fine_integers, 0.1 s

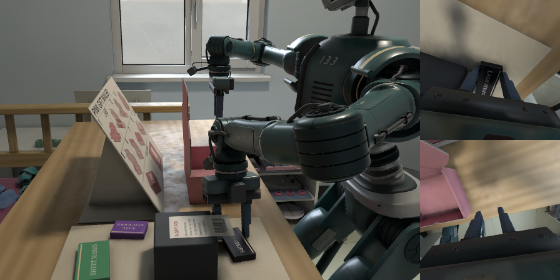R 313 -300 152, -1 0 -100, 0 -100 0, 35. L 349 201 25, -3 17 -99, -99 -17 0, 48. Base. Camera 484 910 458, -11 -94 -31, -99 11 2
31281,-30022,15180,31415,42,-91,3507,34932,20075,2466,-23144,19487,1954,4775,0,0,0

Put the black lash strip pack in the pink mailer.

31283,-30020,15180,31414,43,-89,3507,34929,20079,2451,-23146,19491,1962,4201,-19,-21,-1
